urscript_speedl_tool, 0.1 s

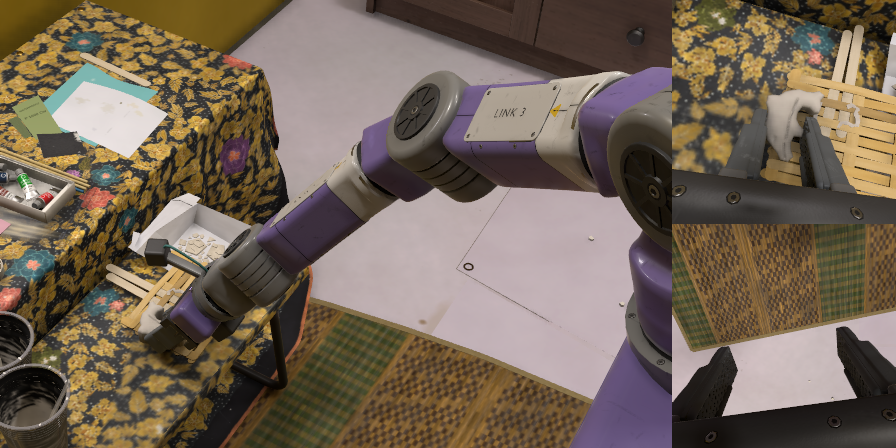R 577 1052 847, 0 100 0, -87 0 50, 94. L -164 1062 907, -53 81 26, 43 -1 90, 33. Camera 1092, 3 69 72, 100 -4 0

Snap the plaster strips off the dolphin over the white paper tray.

speedl(in_tool([0.000, 0.000, 0.000, 0.00, 0.00, 0.00]), a=5) # right
rq_move(0) # right
speedl(in_tool([-0.001, -0.002, 0.007, -0.09, 0.07, -0.07]), a=5) # left
rq_move(125) # left
